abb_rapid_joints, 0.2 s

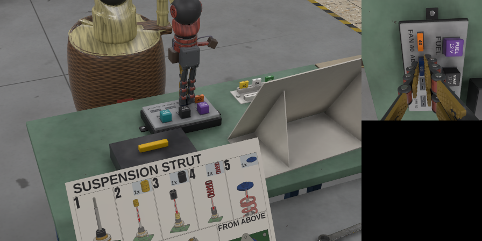R joints -14 10 29 94 0 48 96, 554 137 888, -2 0 -100, 99 14 -2, 9. Torso joints 120. Camera 1929 -206 1745, -81 19 -55, 23 97 0
MoveAbsJ [-14.5,9.7,29.3,94.0,0.2,47.7,96.2], vmax, fine, tool0;
g_MoveTo 9.0;
Set_torso [120.1];

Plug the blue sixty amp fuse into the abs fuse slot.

MoveAbsJ [-14.5,9.7,29.2,94.0,0.0,47.8,96.4], vmax, fine, tool0;
g_MoveTo 22.8;
